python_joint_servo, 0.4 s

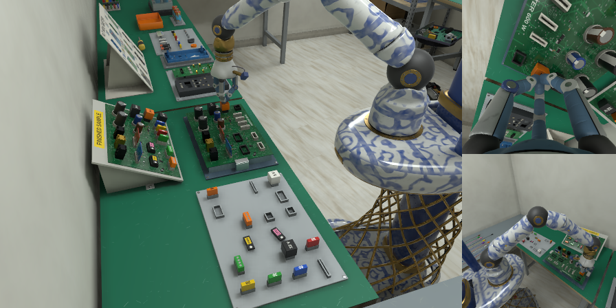R joints 28 47 -10 81 9 52 -51, 514 -311 77, 2 -1 -100, 98 18 1, 0, tips 0 -5 147, 7 5 146, -6 5 147. Torso joints 535. Base. Camera 631 792 697, -10 -78 -62, -99 14 -2
arm.servo_j([0.488, 0.815, -0.177, 1.417, 0.164, 0.908, -0.889])
arm.gripper.move(0.000)
arm.move_thumb(0.000, -0.005, 0.147)
arm.move_index(0.007, 0.005, 0.146)
arm.move_middle(-0.006, 0.005, 0.147)
torso.move(0.535)
base.move(0.000, 0.000, 0.000)

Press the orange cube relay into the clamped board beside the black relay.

arm.servo_j([0.477, 0.764, -0.177, 1.429, 0.157, 0.957, -0.875])
arm.gripper.move(0.009)
arm.move_thumb(0.000, -0.018, 0.147)
arm.move_index(0.017, 0.009, 0.146)
arm.move_middle(-0.015, 0.008, 0.146)
